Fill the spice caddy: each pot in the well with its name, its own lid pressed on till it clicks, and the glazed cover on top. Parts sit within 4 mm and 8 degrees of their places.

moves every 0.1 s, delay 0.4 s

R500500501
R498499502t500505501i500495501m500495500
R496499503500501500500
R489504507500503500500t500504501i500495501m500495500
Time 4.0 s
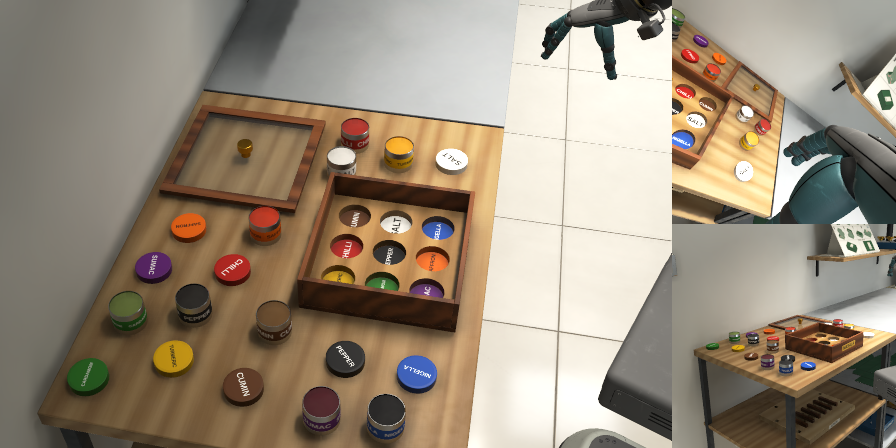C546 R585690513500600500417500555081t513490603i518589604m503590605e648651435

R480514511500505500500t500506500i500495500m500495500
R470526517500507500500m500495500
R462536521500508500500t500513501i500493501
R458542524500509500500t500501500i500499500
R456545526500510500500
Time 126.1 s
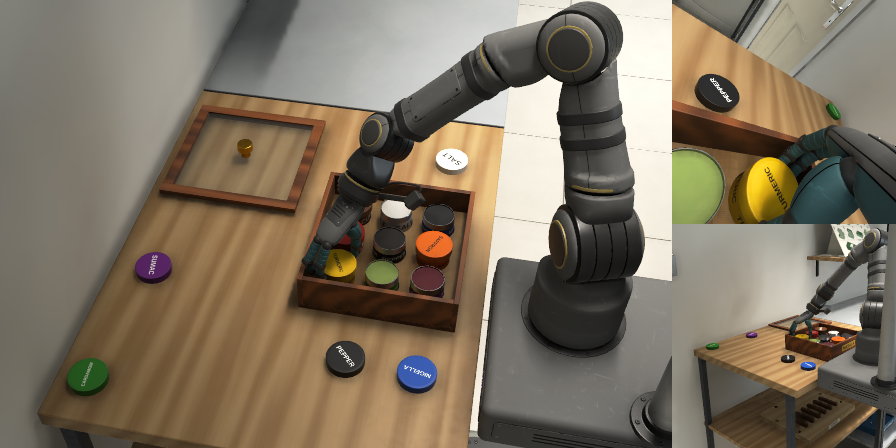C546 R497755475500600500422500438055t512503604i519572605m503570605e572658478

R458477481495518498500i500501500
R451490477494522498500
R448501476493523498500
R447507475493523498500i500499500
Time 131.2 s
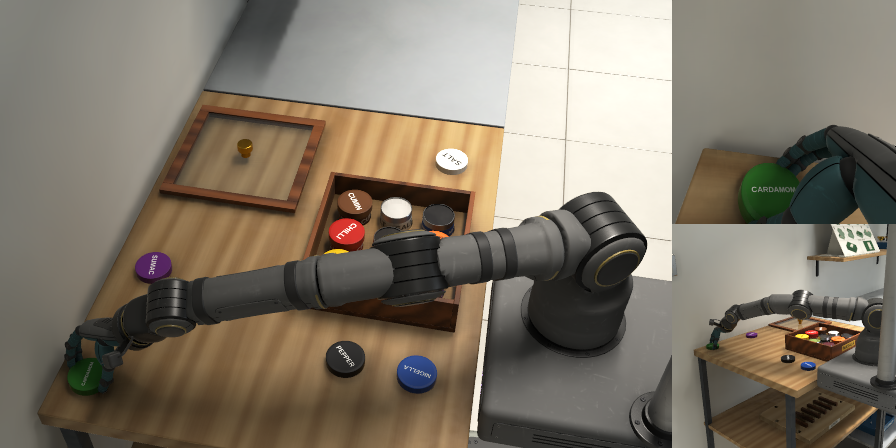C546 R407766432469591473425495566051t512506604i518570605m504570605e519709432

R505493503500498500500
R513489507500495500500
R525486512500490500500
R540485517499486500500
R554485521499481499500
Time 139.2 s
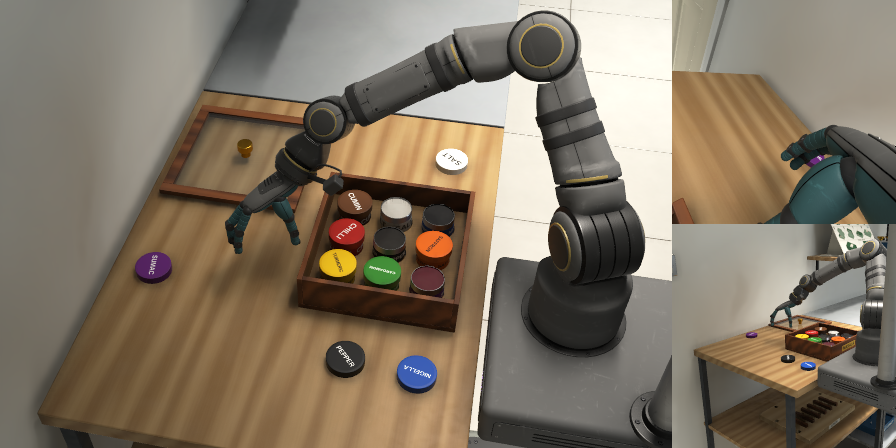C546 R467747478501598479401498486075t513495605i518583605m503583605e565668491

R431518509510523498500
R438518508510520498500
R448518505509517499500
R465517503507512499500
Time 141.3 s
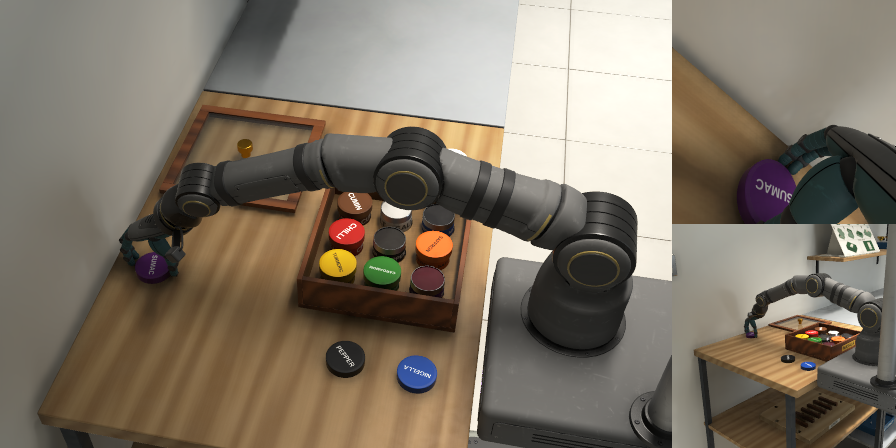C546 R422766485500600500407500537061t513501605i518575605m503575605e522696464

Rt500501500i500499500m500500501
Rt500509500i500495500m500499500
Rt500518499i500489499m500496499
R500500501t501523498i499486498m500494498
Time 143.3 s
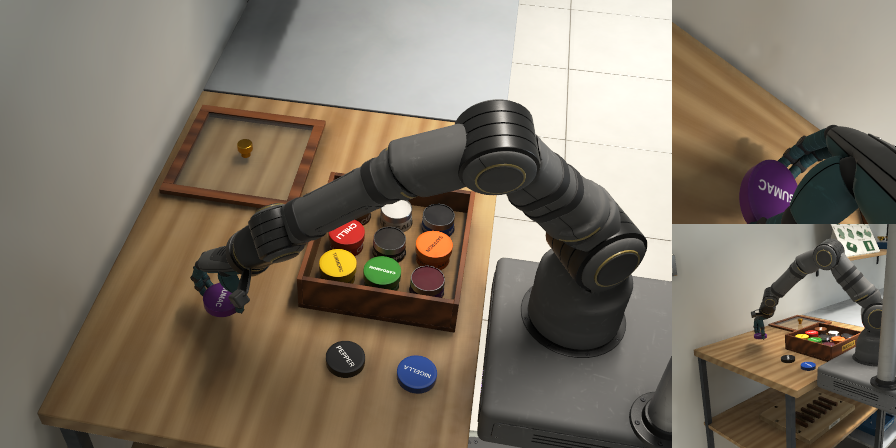C546 R456755456499600500418499557051t513505605i518569605m503568606e542665438

R556483453500511500500
R556483453500511499500
R553485456500511499500
R547488461501510499500
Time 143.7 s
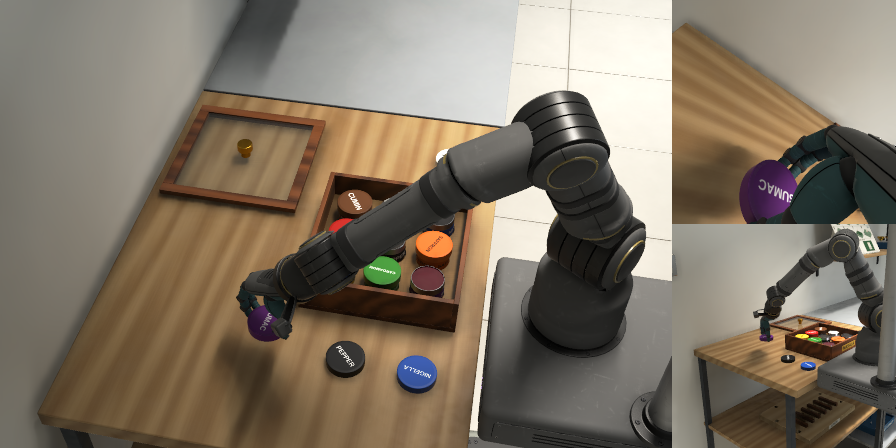C546 R472750443500600500424500565051t513505605i518569605m503568606e557657431

R537495470501508499500
R524501480
R514505489
R506505495500501500500
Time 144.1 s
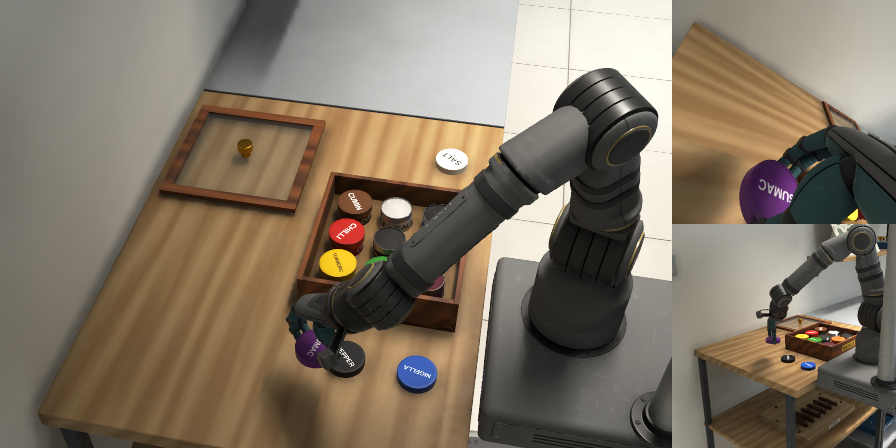C546 R491744427499600499434500575051t513505605i518569605m503568606e569652434

hold
hold
hold
hold
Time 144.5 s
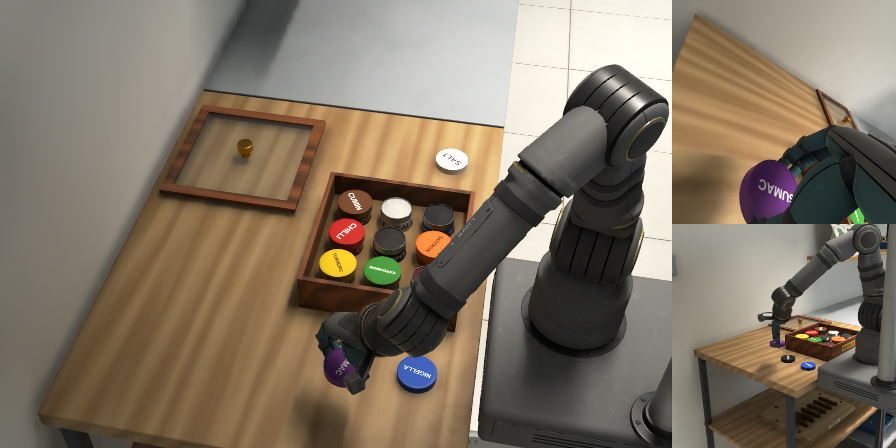C546 R499745420500600500438500578051t513505605i518569605m503568606e572652435

hold
hold
R498499502
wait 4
B499497500
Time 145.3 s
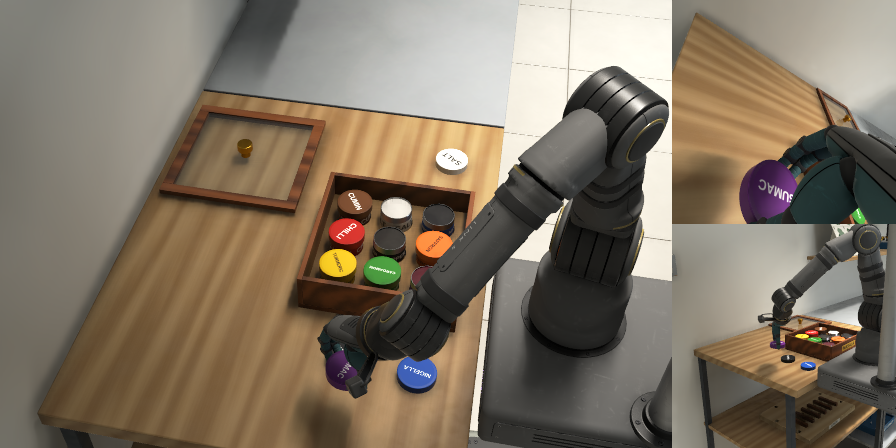C546 R500745420500600500438500579051t513505605i518569605m503568606e572652435

B495488500
B490476500
B485463501
B482452501
B479444501
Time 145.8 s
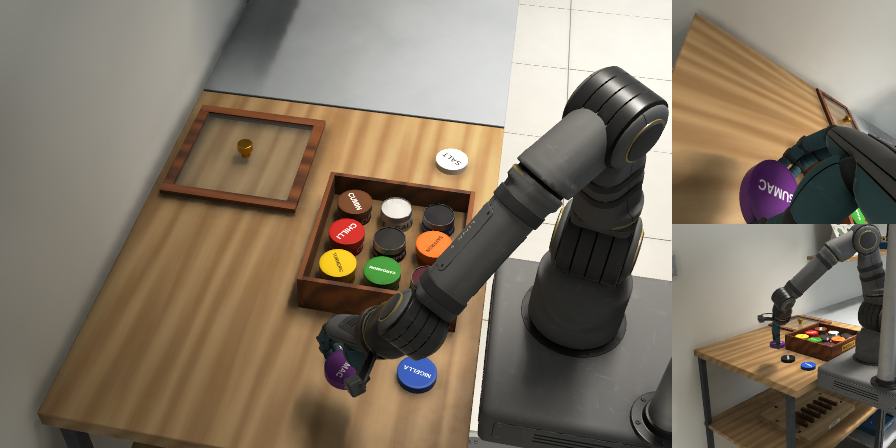C546 R499745420500600500438500579051t513505605i518569605m503568606e572652435

B477440501
B476438501
B477440501
B479446500
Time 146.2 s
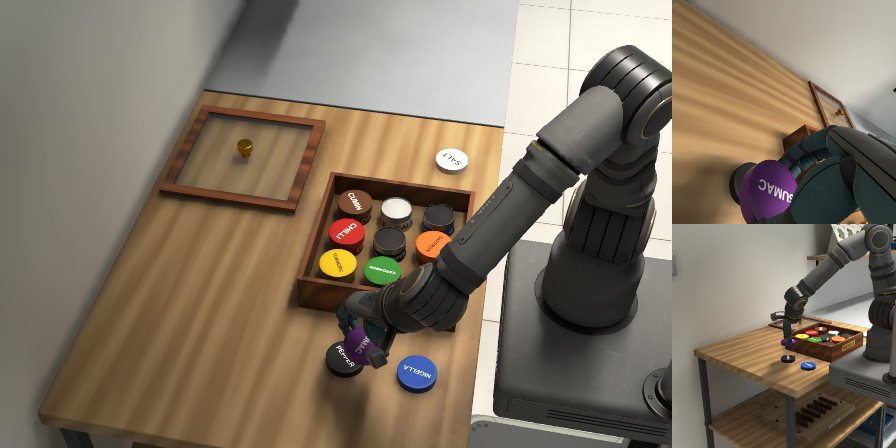C546 R506745430500600500438500579051t513505605i518569605m503568606e580652447

B482454500
R499500499 B486464501
B491477501
B496490500
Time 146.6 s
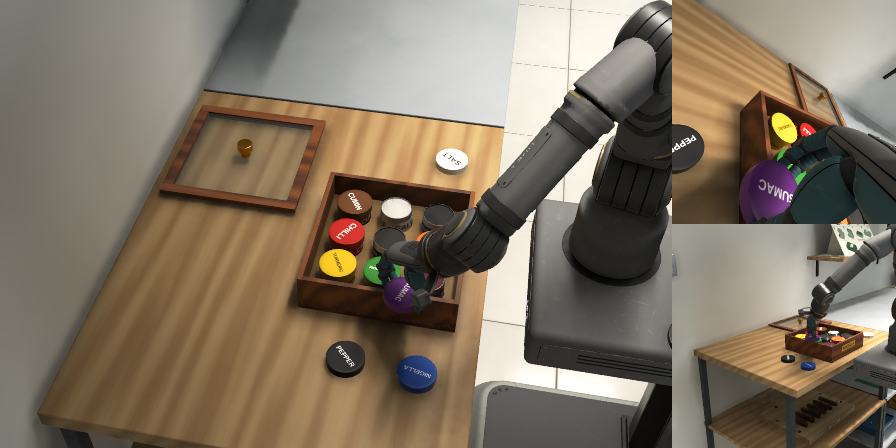C546 R522745455500600500438500578051t513505605i518569605m503568606e594652470

hold
hold
hold
Rm501492497
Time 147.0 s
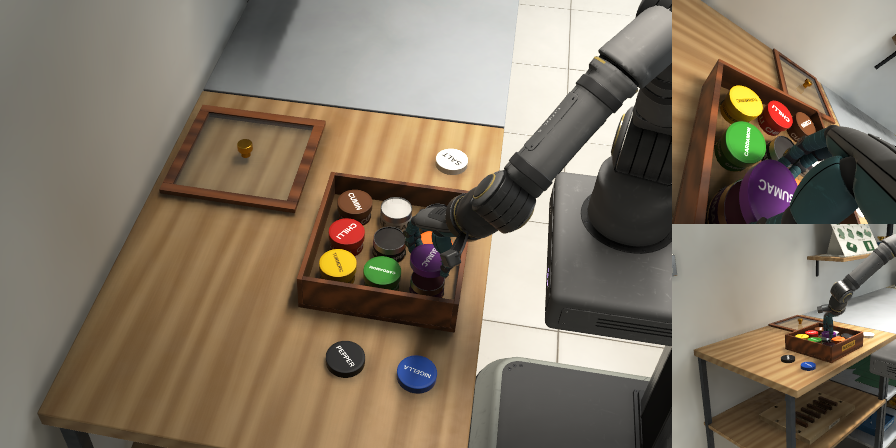C546 R531745469499600500438500578051t513505605i518569605m503568606e603652484

hold
hold
R497512502496500497500
R495523503492500494500
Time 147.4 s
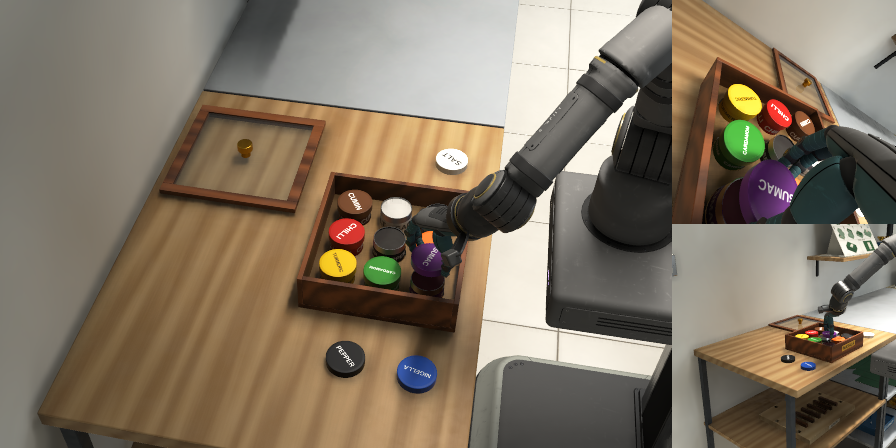C546 R531745469500600500438500578051t513505605i518569605m503568606e603652484

R495526503491500493500
R496519502492500494500
R499510501
R501505499
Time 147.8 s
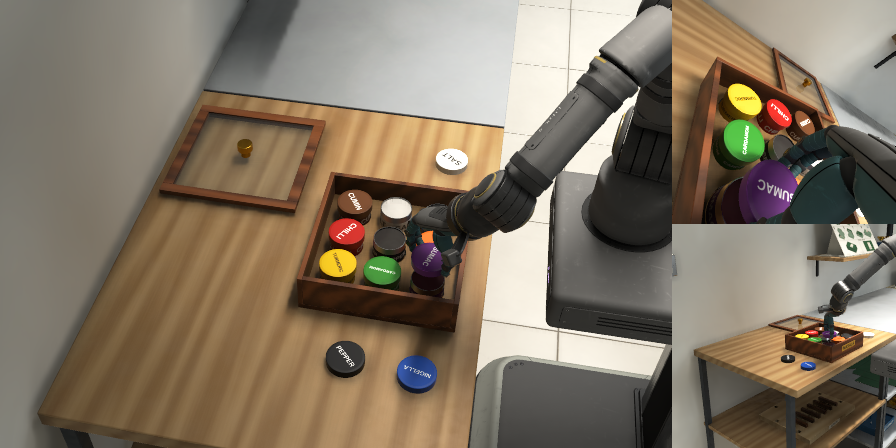C546 R531745469500600500438500578051t513505605i518569605m503568604e603652484

R502503498500500500500
R503502497502500502500
R502503498506500505500
R502504499509500507500
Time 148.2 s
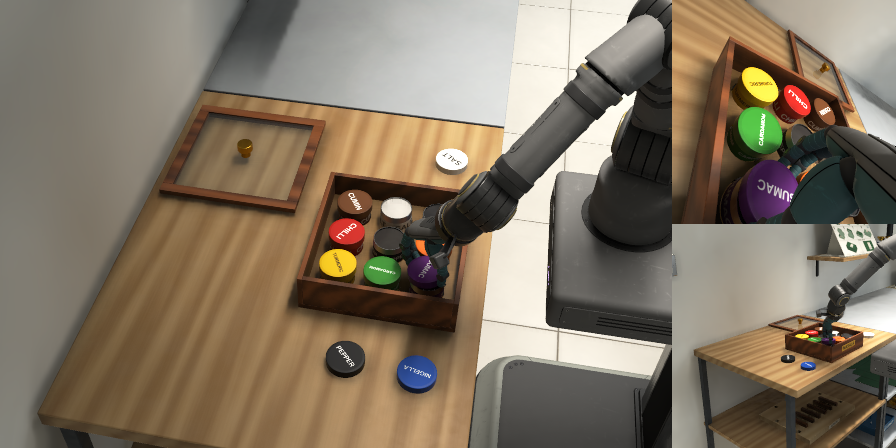C546 R530752469507599491438511578051t513505605i518569605m503568604e600653481

R501504499508500507500
R500502500505500504500
hold
hold
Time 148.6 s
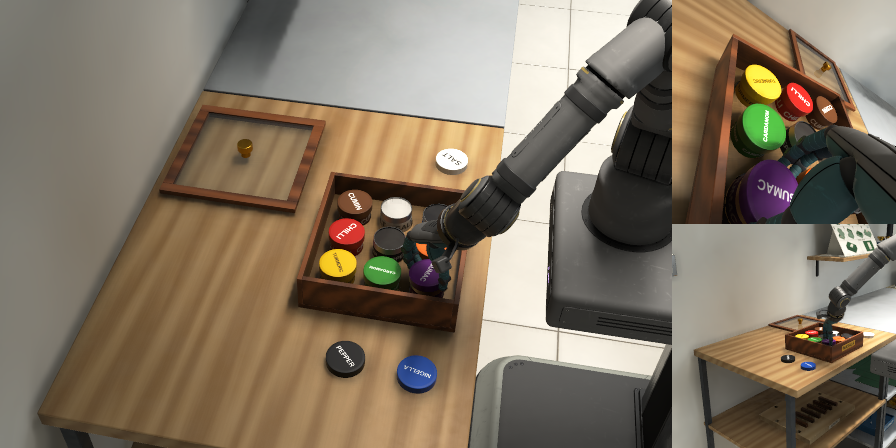C546 R531753468505600493438509578051t513505605i518569605m503568604e600653480

hold
R500501501t501527496i499483497m501490498
R500503501t503541490i499474494m501486497
R500506501t503544487i499472492m501484496
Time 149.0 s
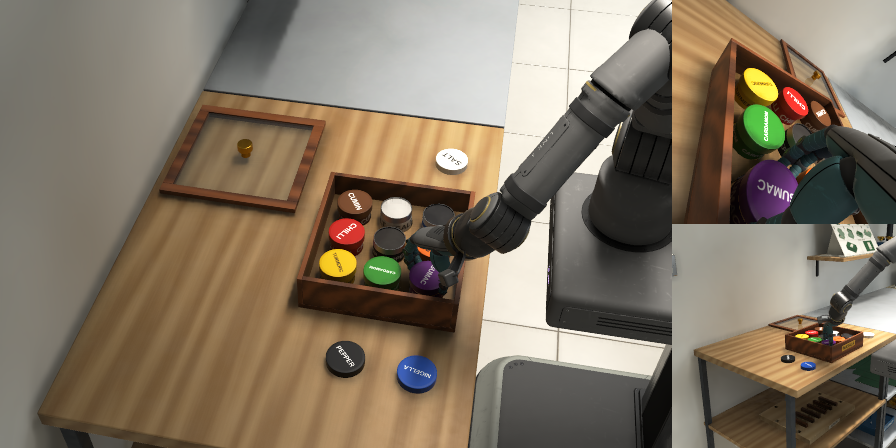C546 R531754468500600500438500578051t513505605i518569605m503568604e600654477

R500507501t504545487i499471492
R500508501
R500509501m500483496
R500510501
hold
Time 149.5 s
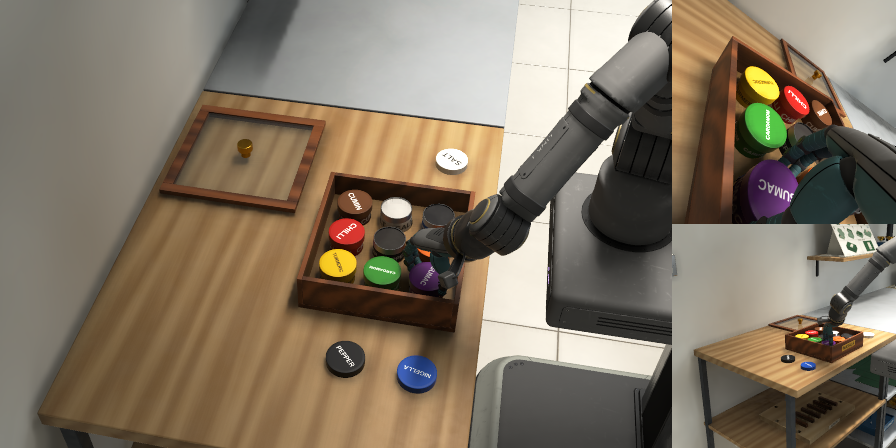C546 R531755468500600500438500578050t513506605i518568605m504568605e600655476

hold
hold
R500504501t502535493i499478496m501488498
R500501501t501512500i500492500m500496500
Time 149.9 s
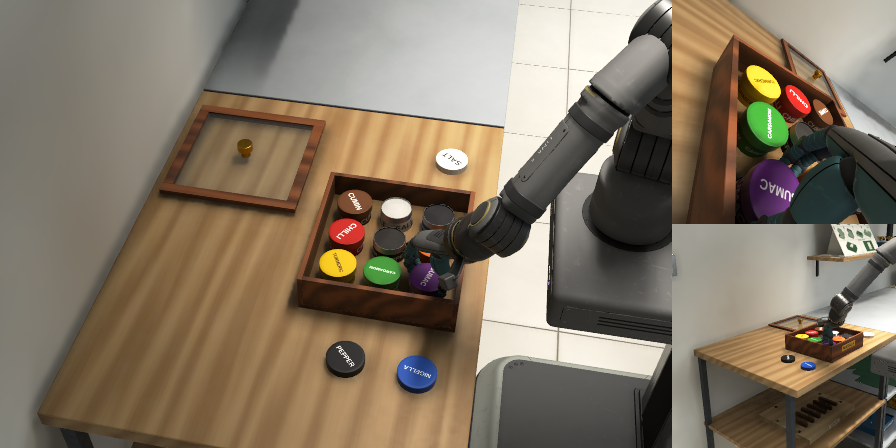C546 R531756468499600500438500578049t513506605i518568605m503568604e600655476

R500500501t500499500i500501500m500501500
R500499501t500499500i500501500m500501500
R500497501t500499500i500502500m500502500
R500492501t500499500i500502500m500502500
R499482501t500496499i500505500m500506500
R496473498t500492499i500510500m500511500
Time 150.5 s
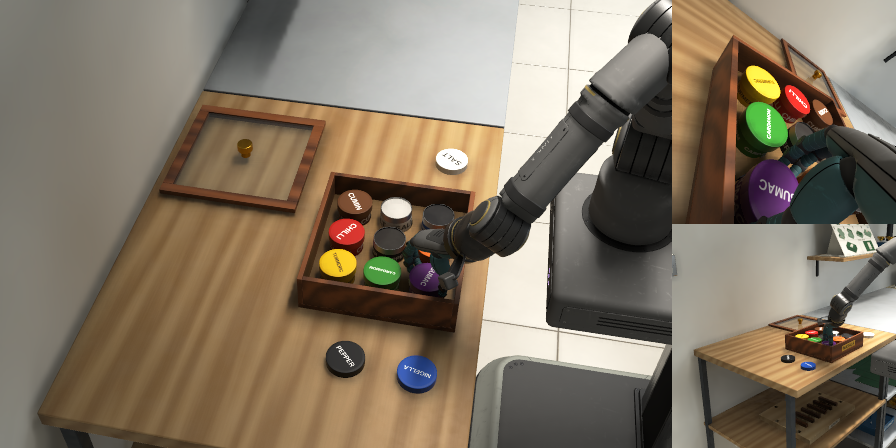C546 R531756468499600500438500578052t513504605i518569605m503569605e600655476

R483473486500498500500t500491499i500511500m500511500
R469478472500495500500t500495500
R457487461500493500500
R451493456500492500500
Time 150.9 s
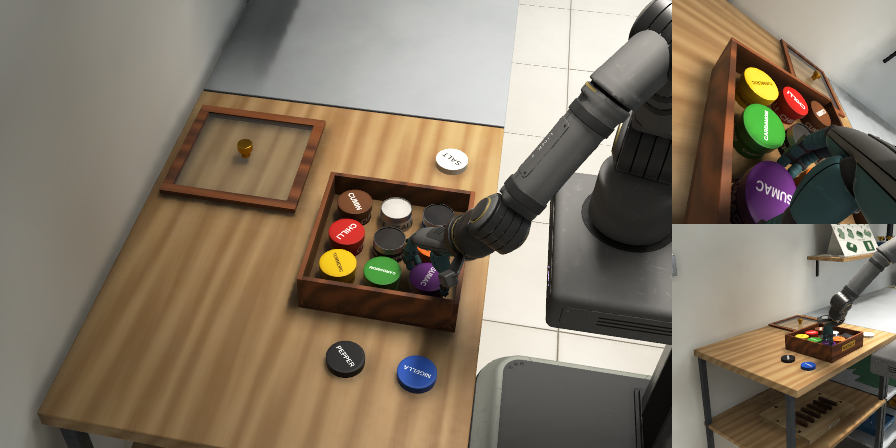C546 R531754468500600500438500578058t513502605i518572605m503572605e600654478

R449497455500492500500
R450502455500492500500t500501500
R453513458499493500500
R458526463499494500500
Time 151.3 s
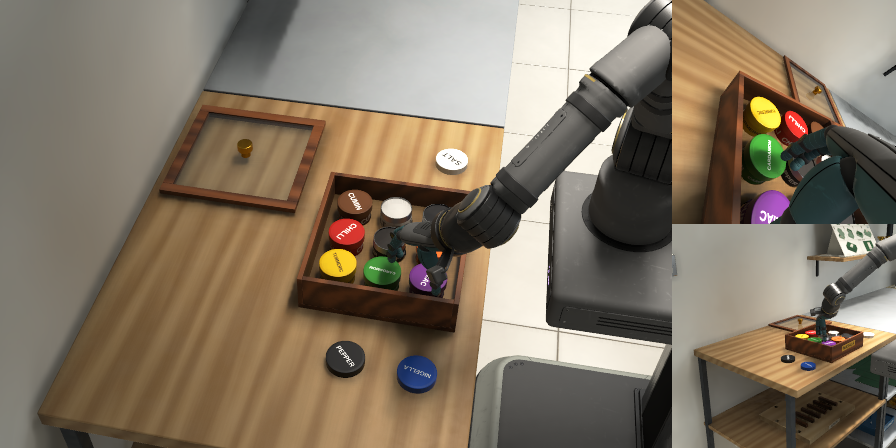C546 R524746461500600500435500576076t512494604i518583605m503582605e599655476

R469536473499495501500
R480540484
R491534492
R496526498
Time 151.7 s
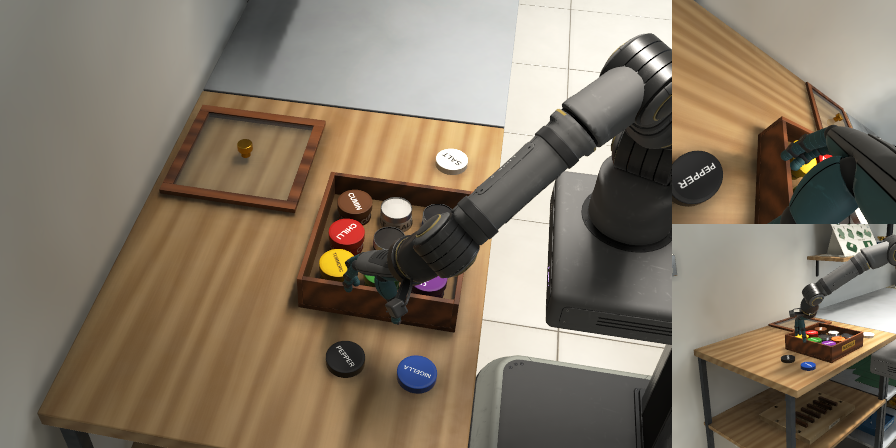C546 R508746447501600501429500570075t512495604i518583605m503583605e589664465

R499515500
hold
hold
R500500501
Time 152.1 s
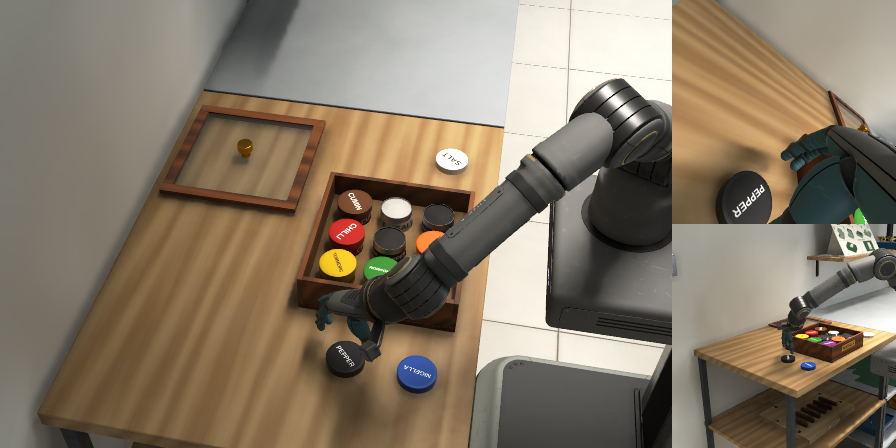C546 R500756440500600500426500567075t512496604i518583605m503583605e581674458

R500500501
hold
R500504501t500507500i499495500m501494500
R500512501
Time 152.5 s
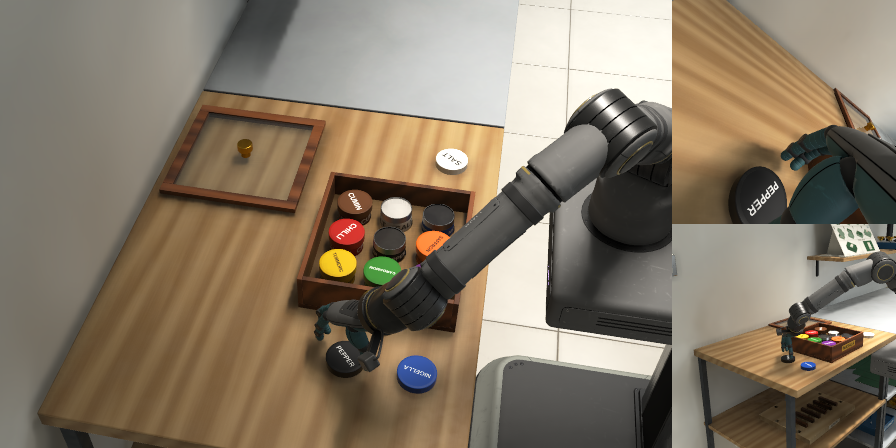C546 R500762439500600500426500567075t512496604i518583605m503583605e581676457

R500515501i500495500
R500513501t500506500i500495500m500494500
R500508501t500507500i500495500
Rt500507500i500495500m500495500
Rt500506500i500495500m500495500
Rt500503500i500498500m500499500
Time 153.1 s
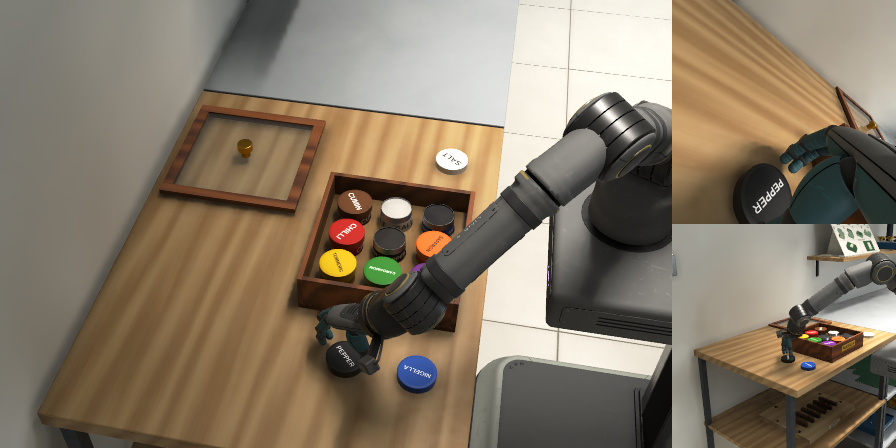C546 R500765439500600500426500567063t513502604i518578605m504577605e580677456

Rt501512500i500493500m500497500
Rt501520498i500489500m500495500
Rt501522497i500487499m500493499
Rt501522497i499486499m500491499
R499499501i499485499
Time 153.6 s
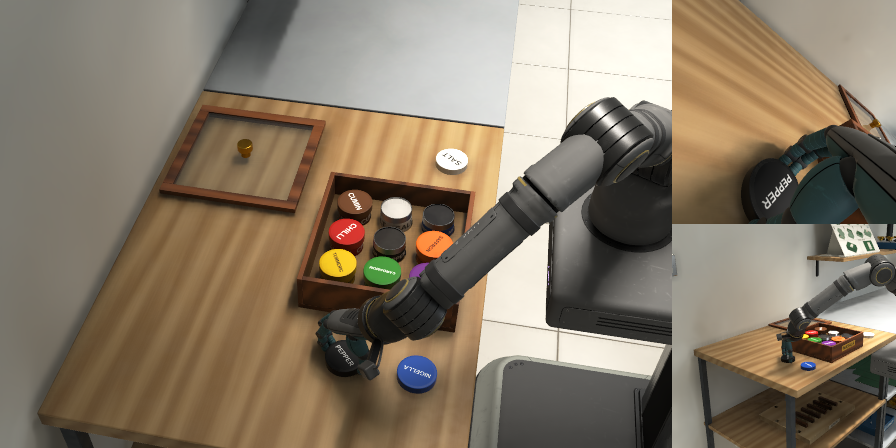C546 R500767439500600500426500567053t513507604i518573605m504573605e580678456

R499493501
R500485502
R501471504
R503460508
R507452519500502499500
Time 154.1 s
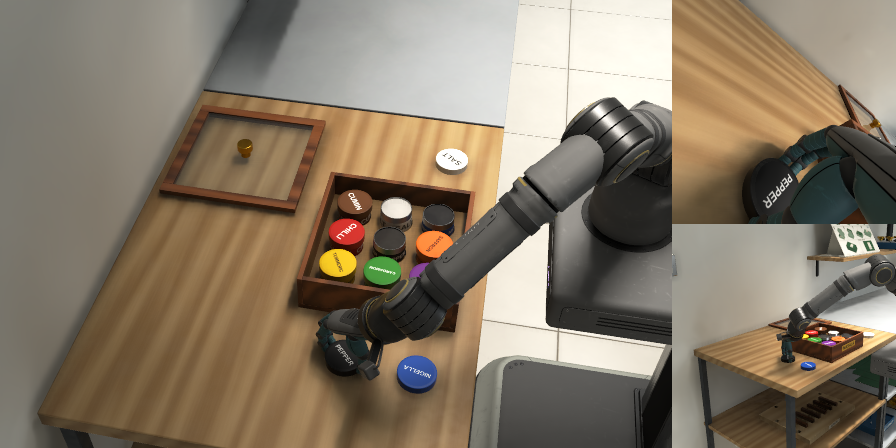C546 R500766439500600500426500567051t513509605i518572605m503572605e580678456

R511449532500503499500
R517458547500505499500
R521471558500506500500
R524485566500507500500
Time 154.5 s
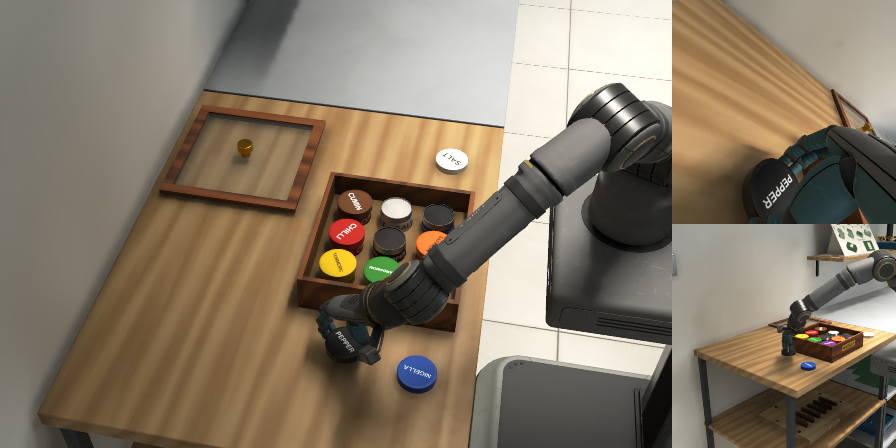C546 R500758440500600500426500567051t513509605i518572605m503572605e581675458

R525494569500507500500
R525498570500507499500
R525500568501507499500
R523502562501506499500
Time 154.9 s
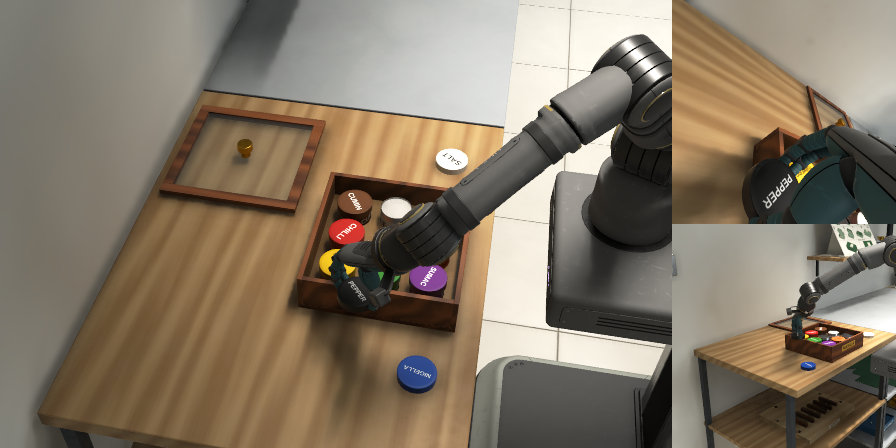C546 R505745455500600500429500571051t513509605i518572605m503572605e588663467

R519504552501505500500
R513508537500504500500
R508510523
R504509511
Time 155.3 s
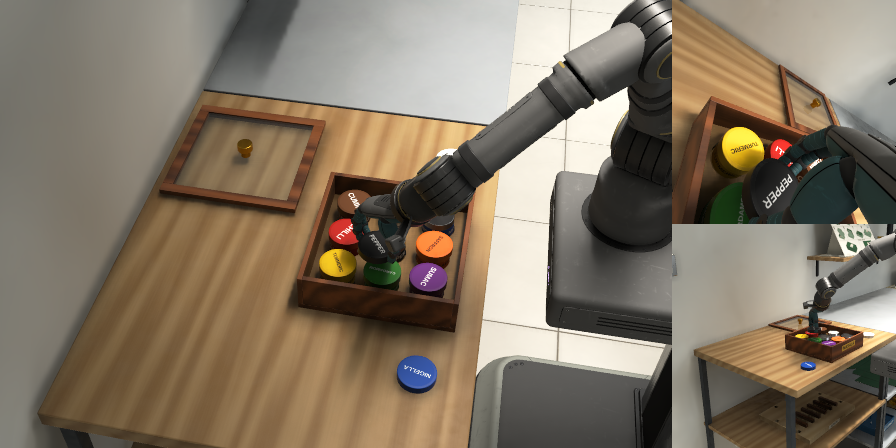C546 R513744476500600500435500576051t513509605i518572605m503572605e595656478

hold
hold
R500500501
hold
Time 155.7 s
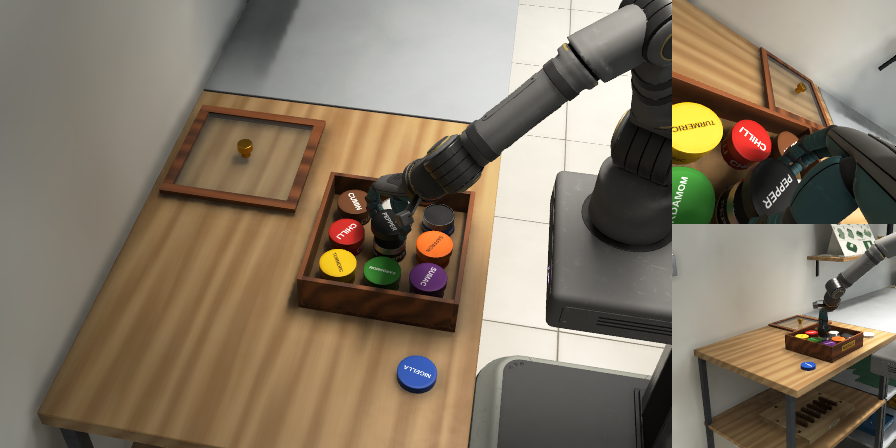C546 R517747488500600500438500579051t513509605i518572605m503572605e598653484

hold
R498507502496500496500
R496513503492500493500
R496515504491500493500
R496512503492500495500
R499508502
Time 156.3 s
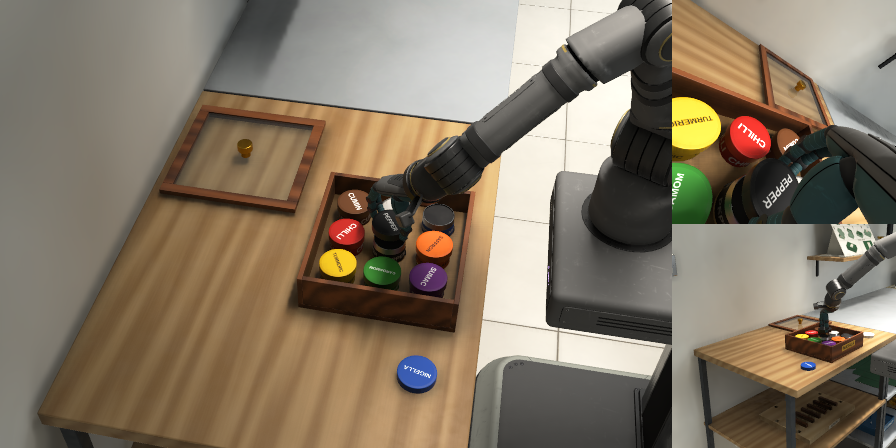C546 R518747488500600500438500579051t513509605i518572605m503572605e597653483

R501504500
R502502498500500500500
R503502497503500502500
R503503497506500505500
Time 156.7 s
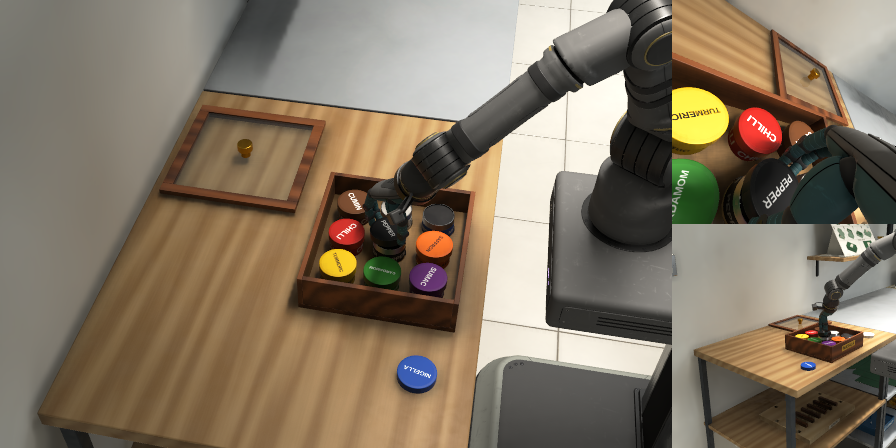C546 R517751489507599492439510578051t513509605i518572605m503572605e594654483

R502505498509500507500
R501504499508500506500
hold
hold
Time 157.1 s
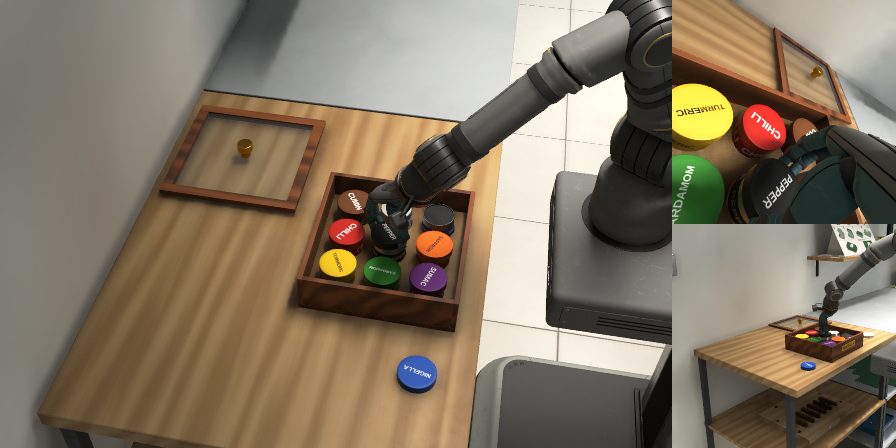C546 R518753488506599492439511578051t513509605i518572605m503572605e594655483

hold
hold
R499502501t501526495i499483498m501490499
R499504501t502539488i499474495m501485497
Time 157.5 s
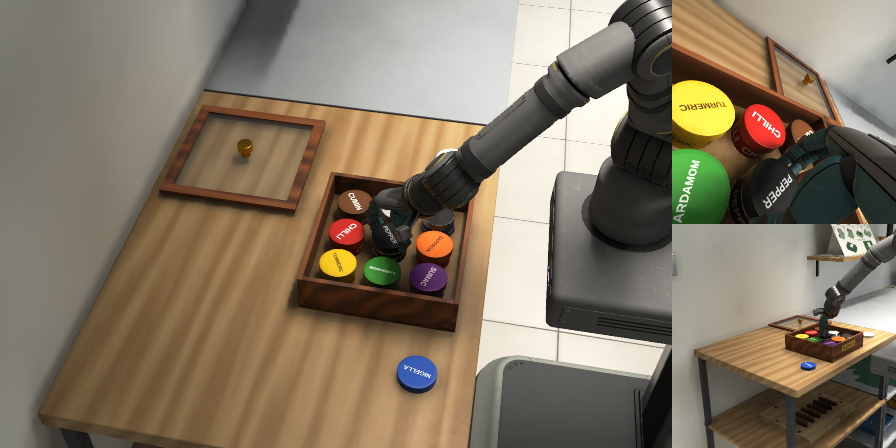C546 R518754488501600499438501579051t513509605i518572605m503572605e594655479

R500506501t503543486i499471494m501484497
R500507501t504544485i499470494m501483497
R500508501
R500510501500500500500m500482496
hold
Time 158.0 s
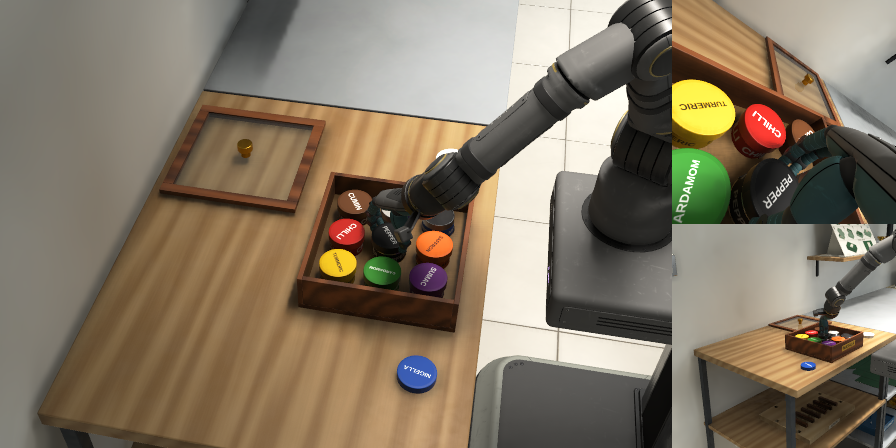C546 R518754488500600500438500579051t513509605i518572605m504572605e594656479

Rt505543484m500483497
hold
hold
R500504501t503534491i499478496m500487498
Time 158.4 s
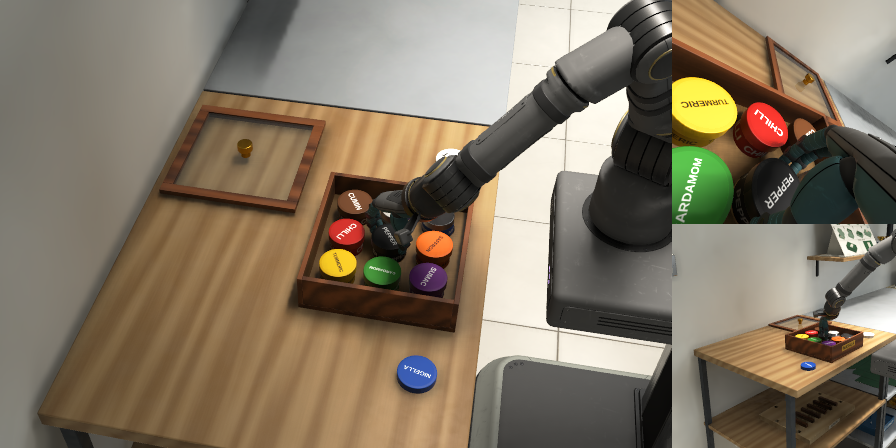C546 R518755488500600500438500579049t512510605i518571605m504572605e593656478

R500501501t501512499i500492500m500496500
R500500501t500499500i500501500m500501500
R500499501t500499500i500501500
R500497501t500499500i500502500m500502500
R500492501t500499500i500502500m500502500
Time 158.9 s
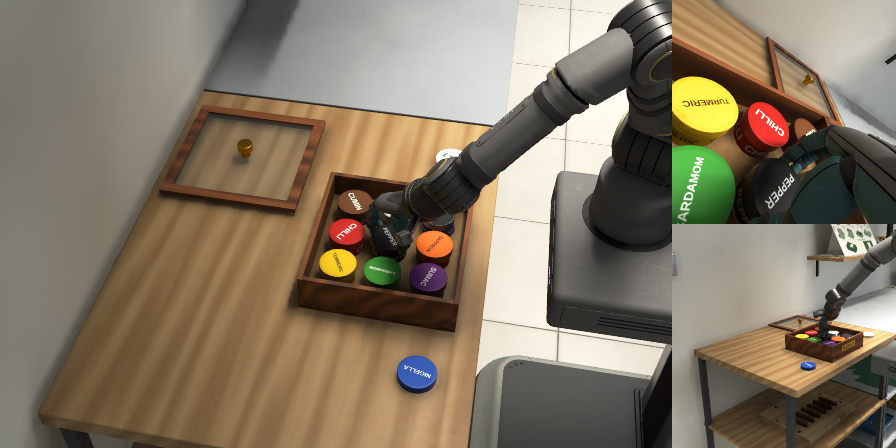C546 R518756488499600500438499579050t512509604i518571605m503572605e593656478

R500482501t500495500i500505500m500506500
R500471503t501488499i499510500m500510500
R500461512500496500500t501488499m500511500
R500456524500491500500t501492500i499506500m500507500
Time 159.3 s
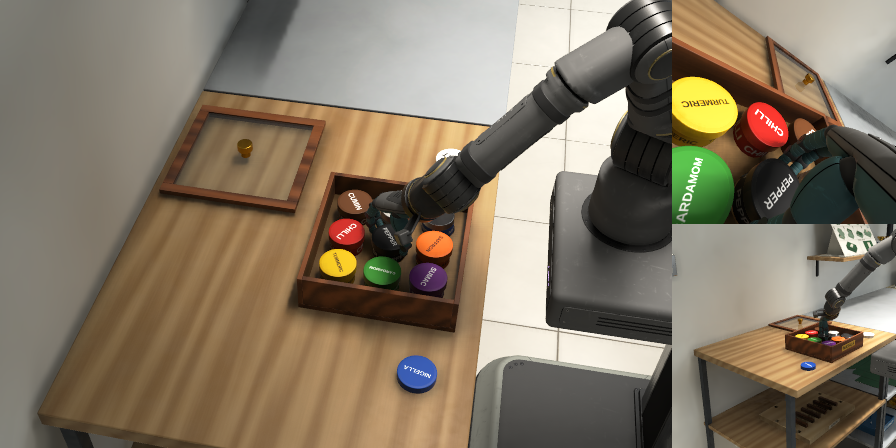C546 R518755488500600500438500579055t512506604i518574605m503574605e594656478

R501466539500485500500t500498500i500501500m500501500
R502480550500481500500t500501501i500499500m500498500
R504497555500479500500
R507507556500478500500
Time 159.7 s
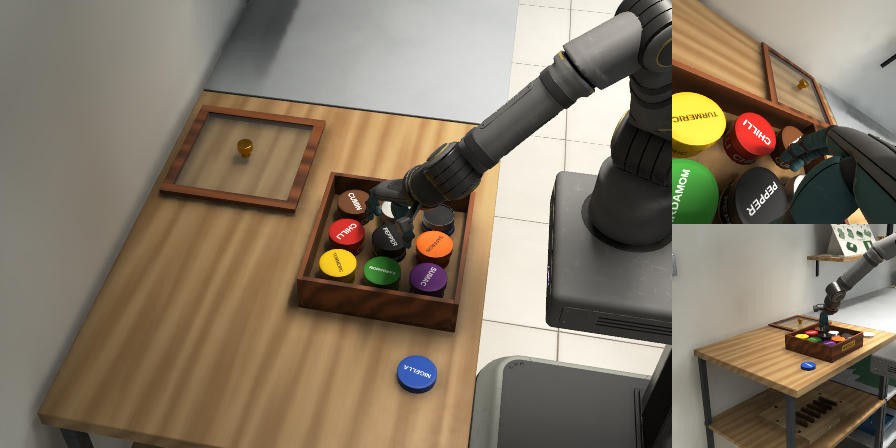C546 R518748489500600500438500578073t512497604i518583605m503583605e597653483

R510513555500477500500
R513515553500477500500
R515515548500478500500
R517514544500479500500e507501518
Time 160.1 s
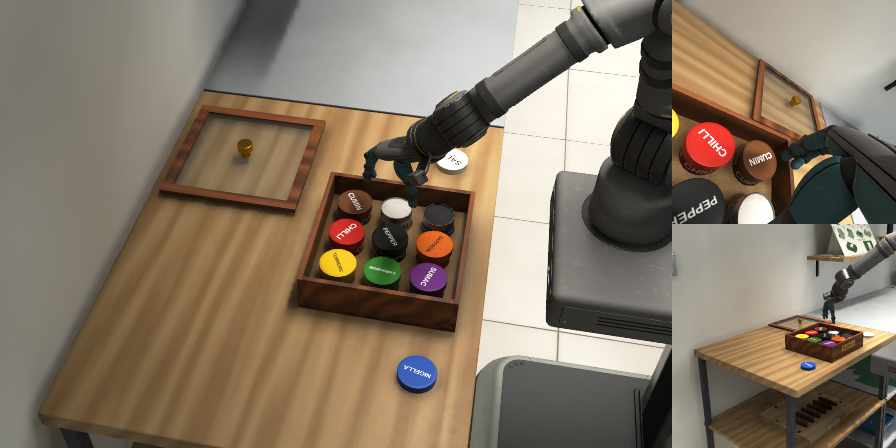C546 R518740502500600500425500566076t512495604i518583605m503584605e605650496

R520512542501480501500e512503532
R524514541501479501500e523508552
R530517541501478500500e534516567
R535519539500477499500e546527574
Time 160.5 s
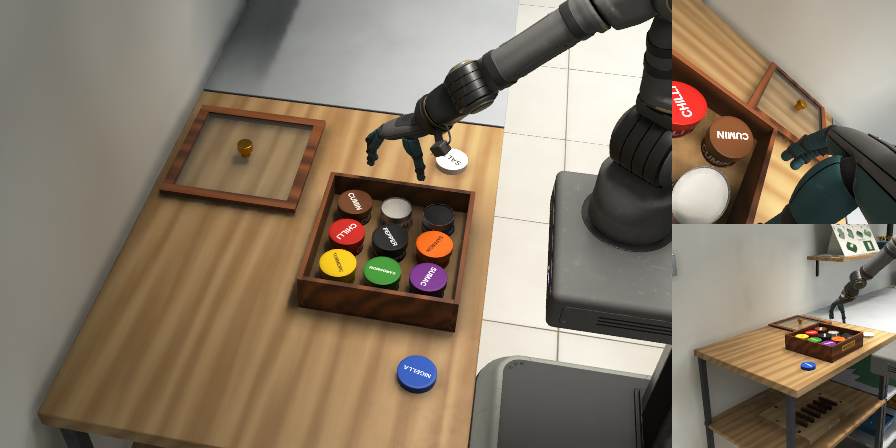C546 R522744519501600499411501545075t512496605i518583605m503583605e608650501

R539520537500477499500e556539572
R542520535500477499500e563550565
R540521530501479500500e560554552
R534523525501481500500e550552538
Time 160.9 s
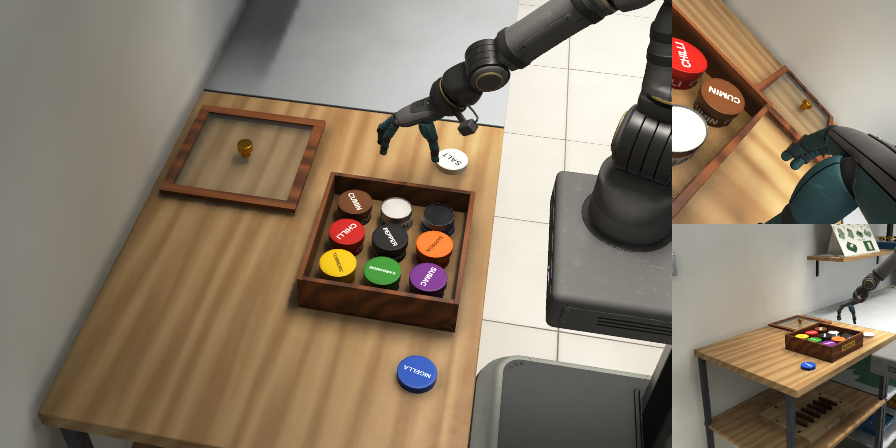C546 R529748532499600500403499524075t513496605i518583605m503583605e615652515

R525523517501486500500
R515521510
R507515505
hold
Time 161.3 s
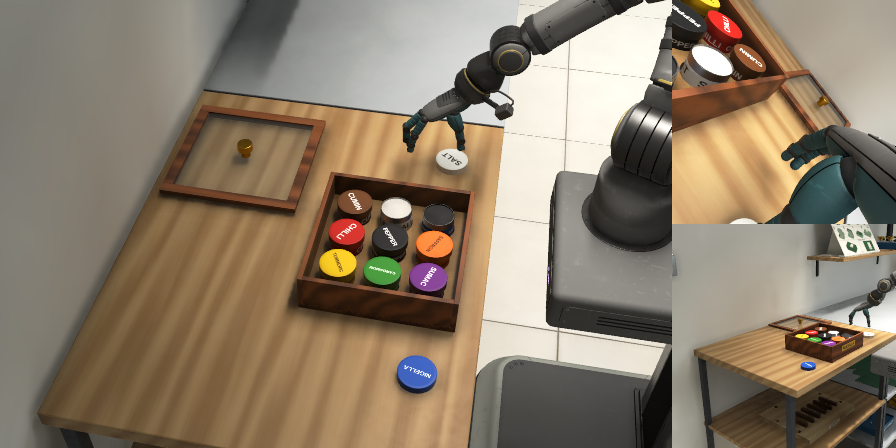C546 R542754543500600499400500499075t513496605i518583605m503583605e633665537

hold
hold
hold
R499508500t500503500i500497500m500496500
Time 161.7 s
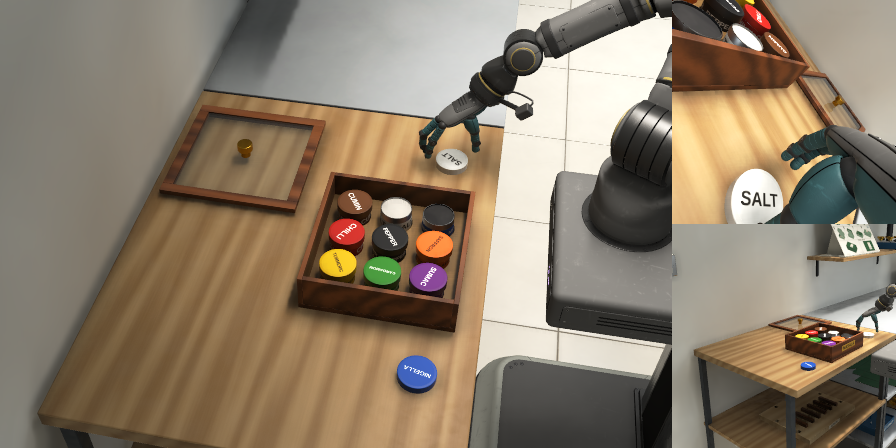C546 R548760547500600500401500487075t513496605i518583605m503583605e641676543

R499515500t500504500i500495500m500494500
R499516500t500504500i500495500
R499511500t500504500i500495500m500494500
Rt500504500i500495500m500495500
Ri500495500m500495500
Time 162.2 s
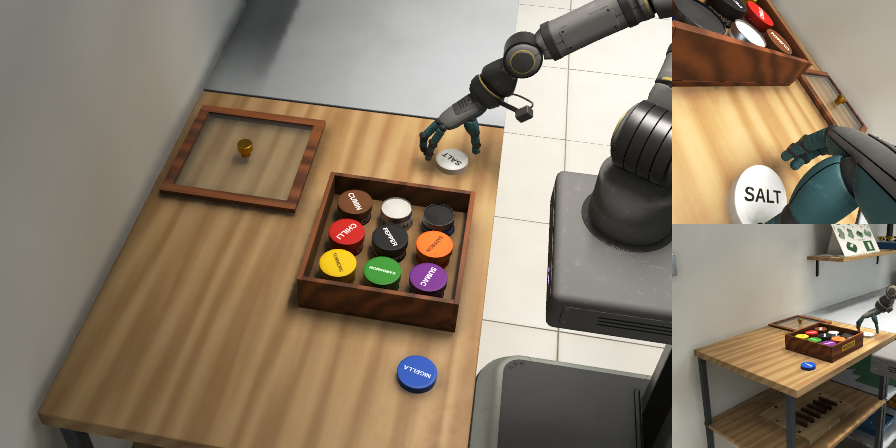C546 R549762547500600500401500487075t513496605i518583605m503583605e641676543

Rt500504500i500495500m500495500
Ri500495500m500495500
Rt500504500i500495500m500495500
Rt500499500i501500500m500495500
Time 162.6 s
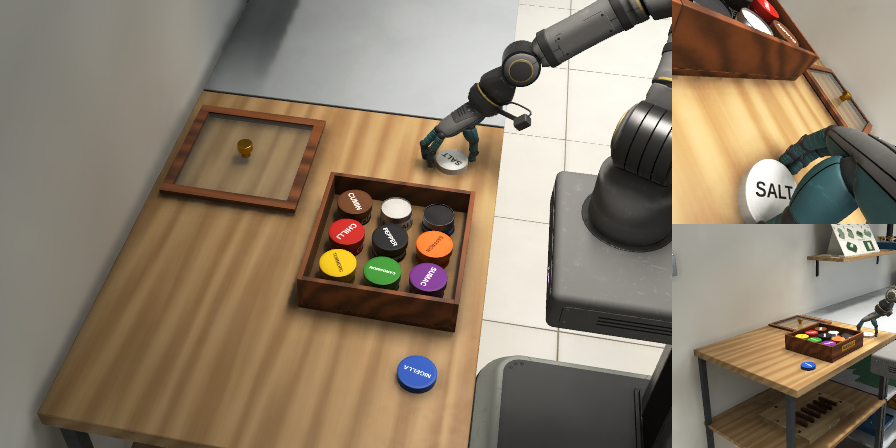C546 R548766547500600500401500487062t513501605i518576605m503576605e638676545

Ri501500500m501500500
Rt500508500i500495500m500499500
Rt501518499i499490499m500497499
R499499500t501523498i499486499m500494499
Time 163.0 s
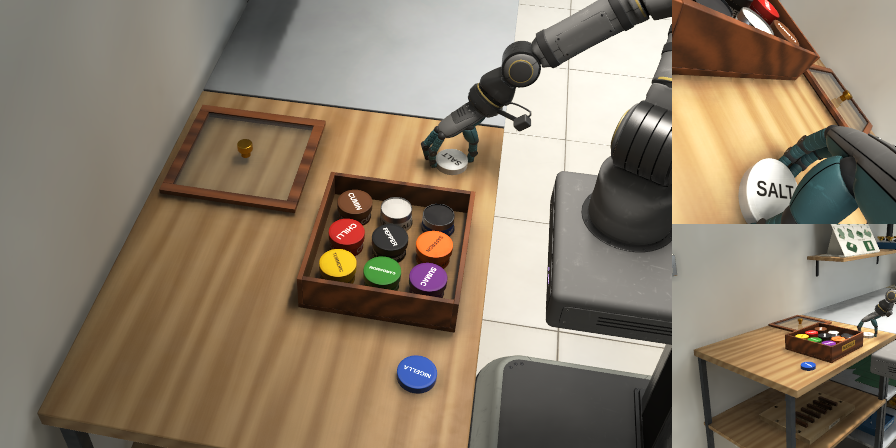C546 R549766547500600500401500487054t513504605i518571605m503570605e638676545

R499494500m500493499
R499486499500499500500t501521498i500485498m500492499
R496475495500498500500
R492466488500495500500
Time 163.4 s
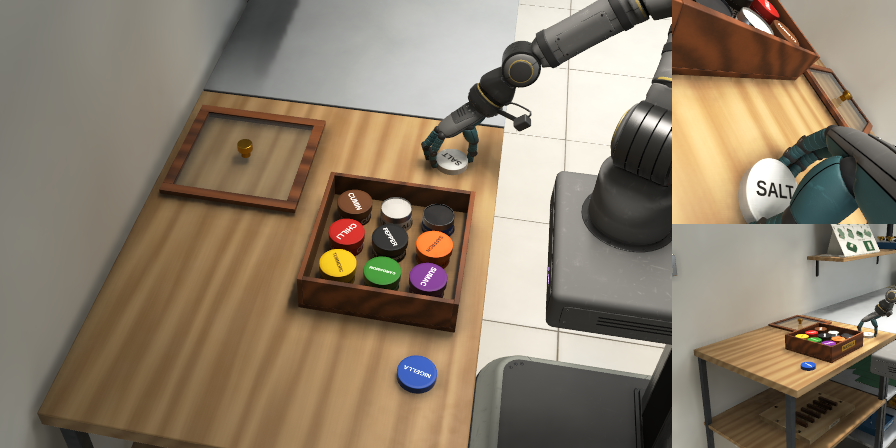C546 R549766547500600500401500487051t513506605i518570605m503569605e638676545

R484462476499491500500
R477462465499487500500
R470467455500484500500
R466473449500482500500
